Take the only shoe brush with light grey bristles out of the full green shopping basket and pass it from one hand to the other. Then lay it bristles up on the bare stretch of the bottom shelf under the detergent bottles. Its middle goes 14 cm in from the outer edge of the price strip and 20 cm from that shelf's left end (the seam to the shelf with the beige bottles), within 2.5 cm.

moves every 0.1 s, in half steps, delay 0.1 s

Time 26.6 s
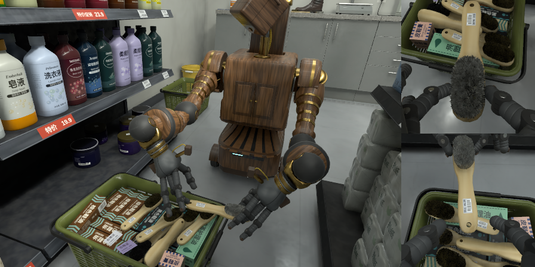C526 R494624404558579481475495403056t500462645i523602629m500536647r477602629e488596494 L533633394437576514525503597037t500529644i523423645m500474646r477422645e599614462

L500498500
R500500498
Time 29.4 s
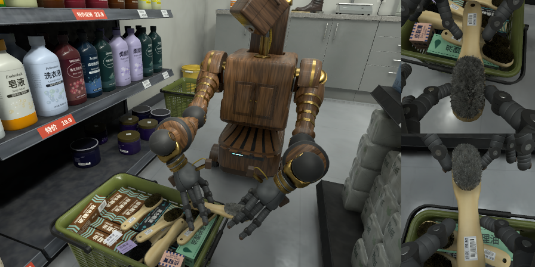C526 R509633400559579482476495403027t500477645i523601631m500522648r477602630e496601493 L533632394437576514525503597037t500529644i523423645m500474646r477422645e598614462

Rt500506497i500499500m500485493r500499501
Rt500515493i500497503m500471486r500496503
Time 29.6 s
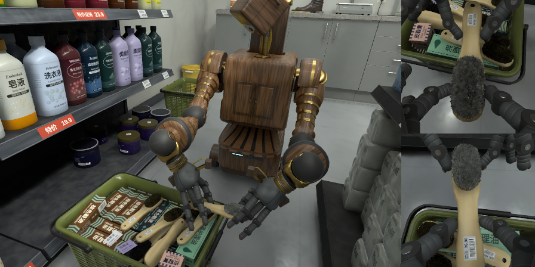C526 R509633400559579482476495403026t500477644i523600631m500521647r477601630e496601493 L533632394437576514525503597037t500529644i523423645m500474646r477422645e598614462

Rt500522490i500494505m500465481r500493506
Rt500521491i500494504m500466482r500493505
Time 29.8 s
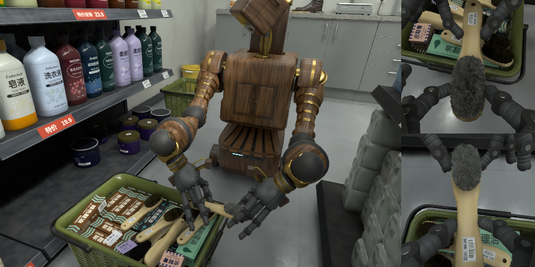C526 R509633400559579482476495403023t500478644i523597634m500519646r477598633e496601493 L533632394437576514526504597037t500529644i523423645m500474646r477422645e598614462

Rt500522491i500494505m500465482r500494505
Ri500495504r500493505
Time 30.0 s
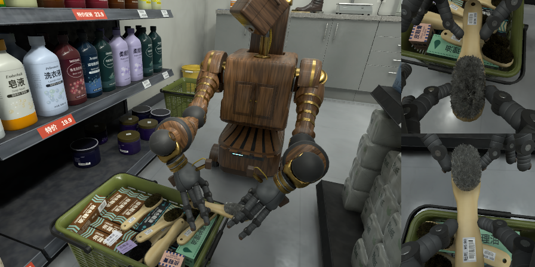C526 R509633400559579482476495403023t500479643i523592637m500519646r477594636e496601493 L533632394437576514526504597037t500529644i523423645m500474646r477422645e598614462

Ri500493504r500493504
Ri500496502r500496503
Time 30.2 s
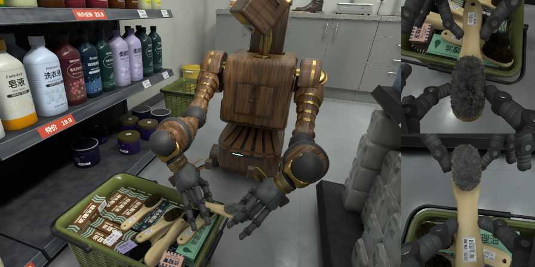C526 R509633400559579482476495403023t500479643i523591638m500520646r477591639e496601493 L533632394437576514525504597037t500529644i523423645m500474646r477422645e598614462

Ri500499501r500496502 L504498501t500480494m500528490
Rr500495503 Lt500493499m500510498
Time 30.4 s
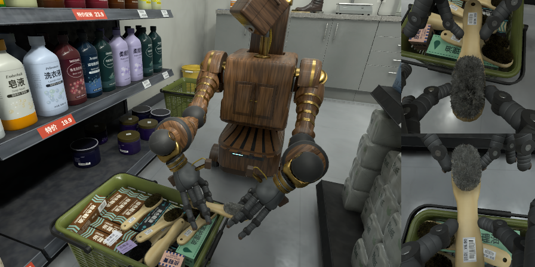C526 R509633401559579482476495403023t500479643i523584643m500520646r477589640e496601493 L533632394437576514526504597037t500529644i523423645m500474646r477422645e598614462

R502500500r500498501 Lt500501500m500499500
Rr500497501 Lt500502500m500498500
